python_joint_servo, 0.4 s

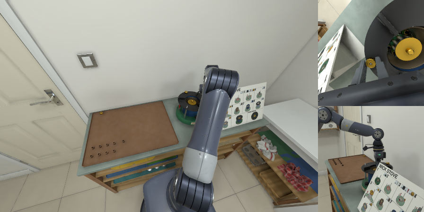R joints 36 52 53 -9 74 169, 522 -369 190, -6 -13 -99, 38 91 -15, 25. Torso joints 519. Base. Head -16 45. Camera 19 131 747, 68 -19 -71, -27 -96 0
arm.servo_j([0.621, 0.899, 0.926, -0.151, 1.291, 2.956])
arm.gripper.move(0.025)
torso.move(0.519)
base.move(0.000, 0.000, 0.000)
head.move(-0.274, 0.790)

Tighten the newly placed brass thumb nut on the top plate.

arm.servo_j([0.616, 0.892, 0.940, -0.165, 1.275, 2.699])
arm.gripper.move(0.040)
